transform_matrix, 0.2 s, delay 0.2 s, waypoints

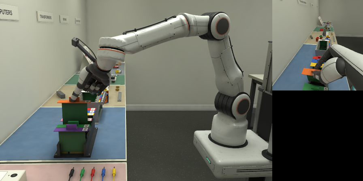R 729 41 225, 59 -8 -81, -15 -99 0, 0, tips 21 53 176, 23 79 178, 9 62 93, -14 58 83, -30 58 75. Camera 566 961 492, -8 -96 -26, -100 8 2
matrix: 0.796 -0.145 0.587 0.729 -0.120 -0.989 -0.082 0.041 0.593 -0.005 -0.805 0.225; gripper: 0.000; thumb: 0.021 0.053 0.176; index: 0.023 0.079 0.178; middle: 0.009 0.062 0.093; ring: -0.014 0.058 0.083; little: -0.030 0.058 0.075

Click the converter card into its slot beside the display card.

matrix: 0.796 -0.146 0.588 0.729 -0.120 -0.989 -0.084 0.029 0.594 -0.003 -0.805 0.272; gripper: 0.001; thumb: 0.023 0.068 0.171; index: 0.026 0.063 0.173; middle: 0.009 0.062 0.090; ring: -0.015 0.058 0.081; little: -0.030 0.059 0.073
